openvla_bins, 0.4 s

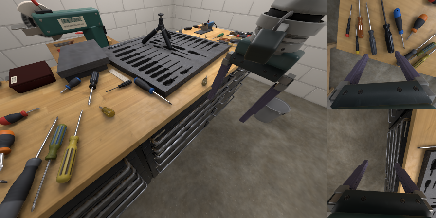R 160 -10 273, -5 65 76, -62 -61 49, 80. L -414 159 80, -3 60 80, 38 -74 56, 80. Camera 293, 0 -65 -76

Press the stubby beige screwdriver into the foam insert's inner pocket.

128 130 130 128 128 128 255 128 130 130 128 128 128 255
